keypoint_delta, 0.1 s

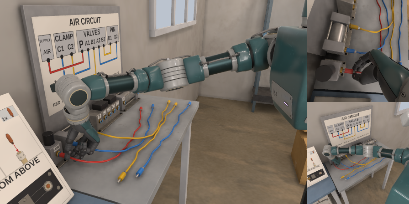R -241 410 601, -45 86 -23, 55 47 69, 8, tips 15 33 125, 24 55 126, 7 57 127, -10 40 66, -21 39 60. Base. Camera 454, 0 37 93, 100 0 0

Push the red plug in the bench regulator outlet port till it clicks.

R500500500503503505495496494t500499499i500495500m500492498r500500500l500500500 B500500500
